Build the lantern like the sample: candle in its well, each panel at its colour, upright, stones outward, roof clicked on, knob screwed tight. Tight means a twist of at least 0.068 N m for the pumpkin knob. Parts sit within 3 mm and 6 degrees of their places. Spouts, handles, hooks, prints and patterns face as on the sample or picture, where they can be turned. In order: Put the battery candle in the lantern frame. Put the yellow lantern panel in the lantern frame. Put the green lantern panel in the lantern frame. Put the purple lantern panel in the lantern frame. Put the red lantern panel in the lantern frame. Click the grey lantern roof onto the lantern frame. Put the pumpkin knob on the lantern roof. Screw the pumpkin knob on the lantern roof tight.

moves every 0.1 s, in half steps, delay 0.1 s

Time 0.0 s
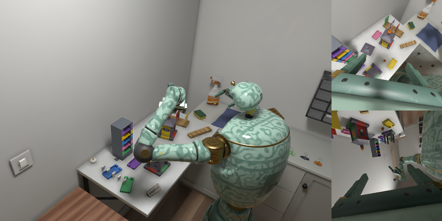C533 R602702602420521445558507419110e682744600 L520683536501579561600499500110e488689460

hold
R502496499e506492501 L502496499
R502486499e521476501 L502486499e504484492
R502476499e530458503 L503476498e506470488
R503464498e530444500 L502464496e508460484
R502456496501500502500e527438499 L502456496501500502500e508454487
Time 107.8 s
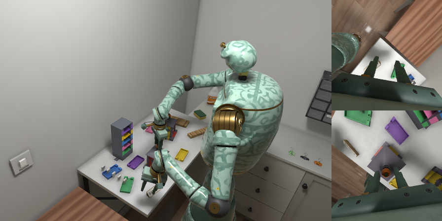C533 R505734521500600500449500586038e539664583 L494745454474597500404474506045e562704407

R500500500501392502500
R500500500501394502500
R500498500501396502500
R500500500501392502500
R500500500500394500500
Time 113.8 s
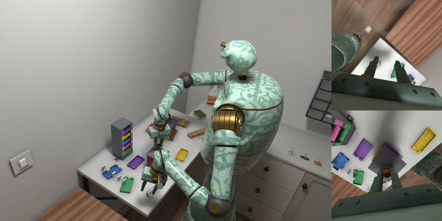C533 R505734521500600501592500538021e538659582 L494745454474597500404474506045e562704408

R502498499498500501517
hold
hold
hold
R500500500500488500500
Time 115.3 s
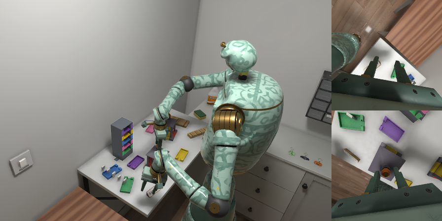C533 R505734521500600500466500594038e540665584 L494745454474597500404474506045e562704408

R500500500501392502500
R501498502500394500500
R503498500500394500500
R500500500501392502500
R500502500501392502500
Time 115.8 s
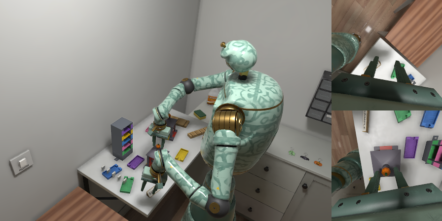C533 R505734521500600500403500523038e541669583 L494745454474597500404474506045e562704408

R500500500501392502500
R500498500501394502500
R503500500501394502500
R503500500500394500500
R500500500500394500500
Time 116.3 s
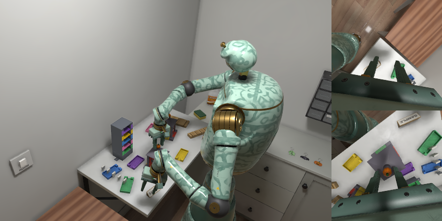C533 R505734521500600500429500430038e542672583 L494745454474597500404474506045e562704408

R500500500501394502500
R500498500501392502500
R500498500501392502500e508518497
R500500500500394500500
R503500500500392500500
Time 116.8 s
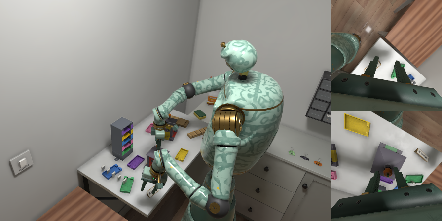C533 R505734521500600500520500402038e543675582 L494745454474597500404474506045e562704408

R503500500501392502500
R500500500501392502500
R500500500500404500500
R500500500500426500500
R500498500500452500500
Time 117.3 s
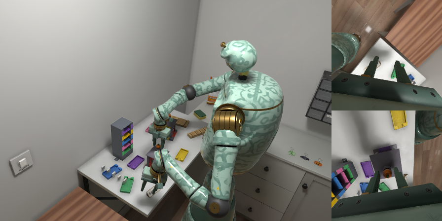C533 R505734521500600500591500458038e544678582 L494745454474597500404474506045e562704408

R500498500500478500500
hold
hold
R503500500500500500476
hold
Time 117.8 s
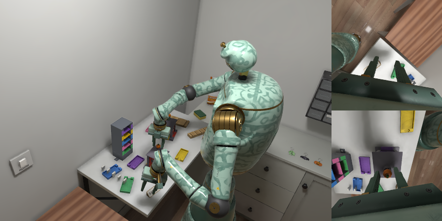C533 R505734521500600500596500473038e545678581 L494745454474597500404474506045e562704408

R500500500
hold
R500500500500504500500
R500504500500516500500
R500508500500532500490
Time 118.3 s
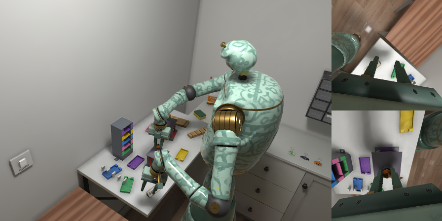C533 R505734521500600500596500471022e545678581 L494745454474597500404474506045e562704408

R498508501500552500500
R498508501500568500500
R498508501500576500500
R498508501498576501500
R497508502498576501500
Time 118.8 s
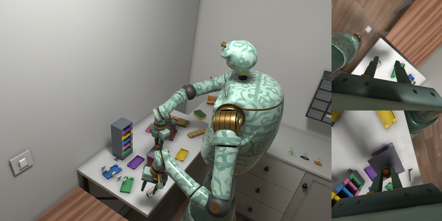C533 R505734521500600500566500425022e544677582 L494745454474597500404474506045e562704408

R497508502499576498500
R497508502499578498500
R497508502500572500500
R498508504500554500500
R498508504500538500500
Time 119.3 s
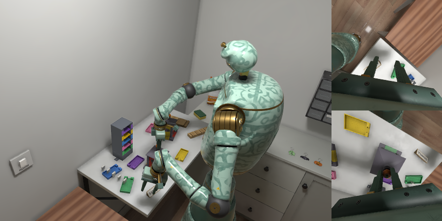C533 R505734521500600500506500400022e543675582 L494745454474597500404474506045e562704408

R498508504500530500500
R496508505500526500500
R496508505500526500500
R498508504498528501500
R498510504498546501500e504508502
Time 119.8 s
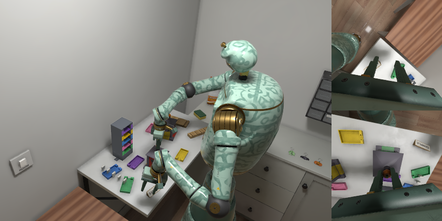C533 R505734521500600500480500402022e543674582 L494745454474597500404474506045e562704408

R499508506500566500500e504506502
R499508506499574498500
R499508506499572498500
R500510507499556498500
R500510507499538498500
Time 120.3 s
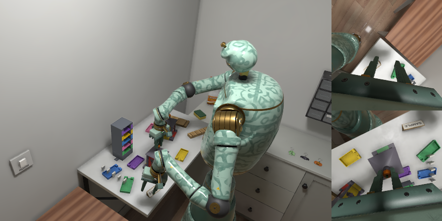C533 R505734520499600500430499429022e543674582 L494745454474597500404474506045e562704408

R500510507500528497500
R500510507502526499500
R500510507502526499500
R500510507502530499500
R500510507502546499500
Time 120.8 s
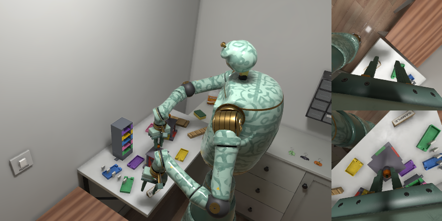C533 R505734520500600499414499449022e542673583 L494745454474597500404474506045e562704408

R500510507500562500500
R502510506502554499500
R502510506502536499500
R502510506502526499500
R503510508502526499500
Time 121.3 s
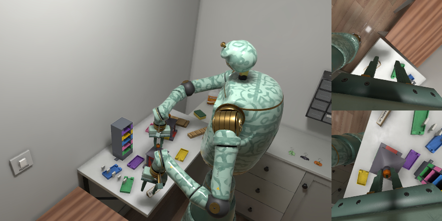C533 R505734520500600499401499488022e542672583 L494745454474597500404474506045e562704408

R503510508502526499500
R502510506502530499500
R502510506502546499500
R504510505502564499500
R504510505500574497500
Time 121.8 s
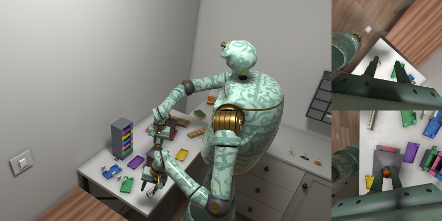C533 R504734521500600499402500521022e541671583 L494745454474597500404474506045e562704408

R504510505500576497500
R505510504500576500500
R507510502500572500500
R507510502499556498500
R507510502499538498500
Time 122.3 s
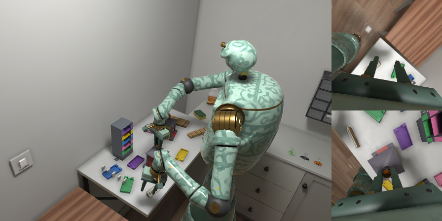C533 R504734521499600500437500577022e540668583 L494745454474597500404474506045e562704408

R506510501500528497500
R506510501500524497500
R508510501500524500500
R508510501500528500500
R507510502499546498500
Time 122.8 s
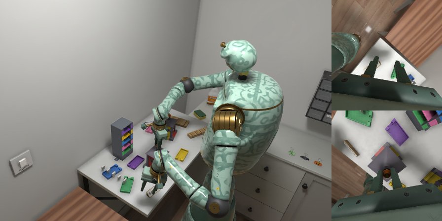C533 R504734521499600500458500591022e540667583 L494745454474597500404474506045e562704408

R506510501499564498500
R506510501500574497500
R507510500499576498500
R508508501499576498500
R507508502498576497500
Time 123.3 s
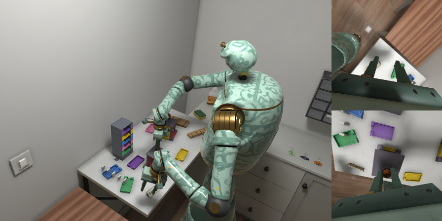C533 R504734521499600500518500598022e539665583 L494745454474597500404474506045e562704408

R507508502498576497500
R507508502499576498500
R506508501500576497500
R506508501500572497500
R506502501499560498500e499502498
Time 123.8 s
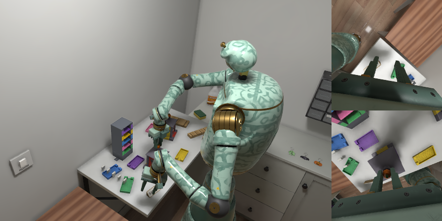C533 R504734521500600500577500564022e538662583 L494745454474597500404474506045e562704408

R506498501499544498500
R506498501499524498500
R503498500500510500500
R500498500500502500500
hold
